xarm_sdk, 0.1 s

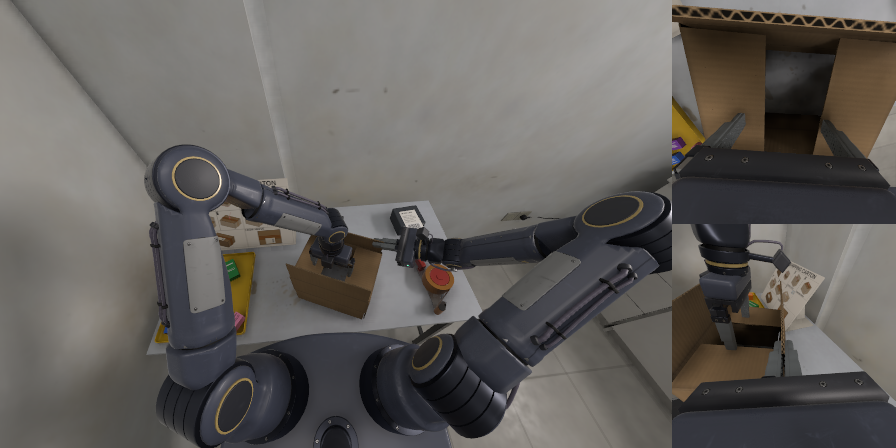R 433 -152 262, 41 85 -33, 91 -35 21, 3. L 385 -5 201, 0 1 -100, -38 -93 -1, 110. Base. Camera 48 -4 867, 61 -2 -79, -4 -100 0
right.set_servo_cartesian([432.7, -151.7, 262.1, 147.6, -66.9, 99.1])
right.set_gripper_position(21)
left.set_servo_cartesian([385.1, -4.8, 200.7, -179.6, 0.1, -22.3])
left.set_gripper_position(850)
base.move(0.0, 0.0, 0.0)

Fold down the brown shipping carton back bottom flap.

right.set_servo_cartesian([421.5, -146.9, 257.7, 132.1, -61.0, 113.1])
right.set_gripper_position(2)
left.set_servo_cartesian([385.3, -5.7, 199.3, -180.0, 0.0, -22.1])
